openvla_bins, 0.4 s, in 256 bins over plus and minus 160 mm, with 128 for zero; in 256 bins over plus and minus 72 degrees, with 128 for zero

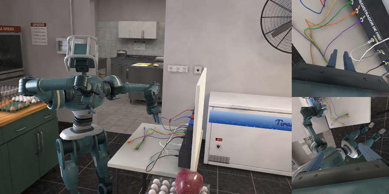R -264 24 1363, 16 42 89, -20 90 -39, 110. L 77 167 1763, 27 87 42, 51 24 -83, 21. Base. Camera 771, 2 -97 -24

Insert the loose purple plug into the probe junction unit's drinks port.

128 128 128 128 128 128 255 110 133 210 129 90 118 48 128 128 128
